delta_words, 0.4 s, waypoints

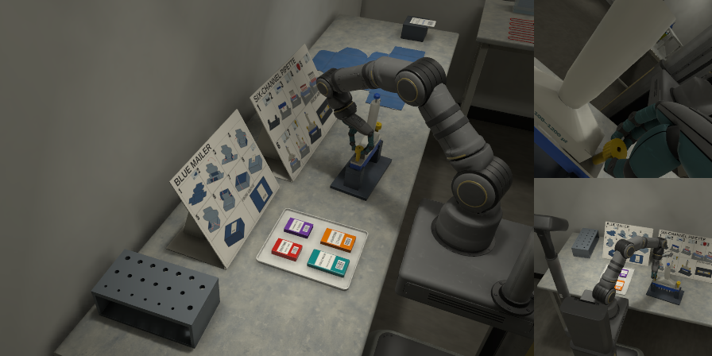R 281 840 1176, 0 100 0, 85 1 -53, 16, tips 11 25 104, 21 54 105, 5 54 104. Base. Camera 991, 1 63 78, 100 -2 0

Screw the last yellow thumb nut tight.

R right 1 up 1 near 1 ccw 28 tipright 1 open 5t500497500i500503500m500503500 B500500500
